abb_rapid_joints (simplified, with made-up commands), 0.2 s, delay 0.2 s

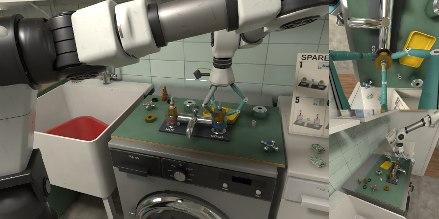R joints 63 119 -87 104 -82 66 -134, 209 -619 924, 1 0 -100, 46 -89 0, 43, tips 0 -28 167, 23 15 167, -24 14 167. Torso joints 394. Base. Camera -461 -253 1383, 85 -21 -48, -27 -96 -6
MoveAbsJ [63.3,119.3,-87.1,104.2,-81.7,65.7,-133.6], v10, fine, tool0;
g_MoveTo 42.7;
Set_thumb [0.0,-28.0,166.8];
Set_index [22.9,14.7,167.1];
Set_middle [-24.2,14.2,167.3];
Set_torso [393.5];
Set_base [0.0,0.0,0.0];

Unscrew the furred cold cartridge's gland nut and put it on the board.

MoveAbsJ [60.9,119.3,-85.9,104.4,-81.5,64.6,-76.0], v50, fine, tool0;
g_MoveTo 49.0;
Set_thumb [0.0,-30.3,170.3];
Set_index [25.8,16.3,169.1];
Set_middle [-27.5,15.5,170.6];
